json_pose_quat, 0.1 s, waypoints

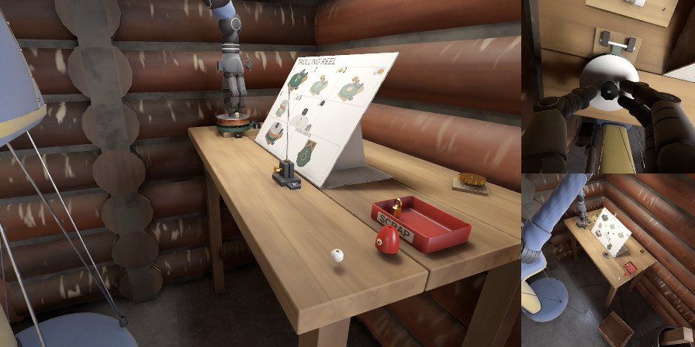R 711 213 943, -1 0 -100, 11 -99 -1, 35, tips 0 -30 176, 15 28 178, -15 28 178. Base. Camera 404 -792 1083, 36 86 -36, 92 -38 0
{"arm": {"position": [0.711, 0.213, 0.943], "rotation": [0.002, -0.999, -0.053, 0.004], "gripper": 0.035, "thumb": [0.000, -0.030, 0.176], "index": [0.015, 0.028, 0.178], "middle": [-0.015, 0.028, 0.178]}, "base": [0.000, 0.000, 0.000]}

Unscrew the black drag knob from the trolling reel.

{"arm": {"rotation": [0.002, -0.984, 0.177, 0.002], "gripper": 0.036, "thumb": [0.000, -0.029, 0.176]}}
